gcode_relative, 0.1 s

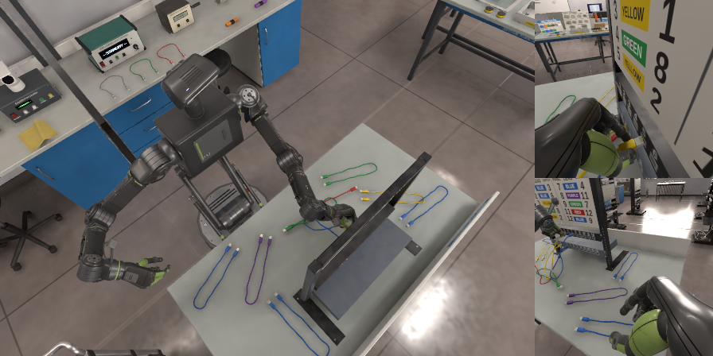R 333 -425 287, -12 63 -77, 98 18 -1, 14, tips 15 26 124, 15 68 125, 7 43 74, -10 41 66, -22 39 59. L 681 185 198, 56 5 -83, 0 -100 -6, 3, tips 15 -34 124, 16 -58 126, 6 -45 62, -10 -43 56, -22 -42 51. Base. Camera 809 -284 1322, -40 29 -87, 67 74 -6

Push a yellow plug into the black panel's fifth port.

T1 G91 G1 X-0.4 Y0.1 Z0.1 A0.0 B0.0 C0.0 S13.5
T2 G91 G1 X0.0 Y0.0 Z0.0 A0.0 B0.0 C0.0 S0.0
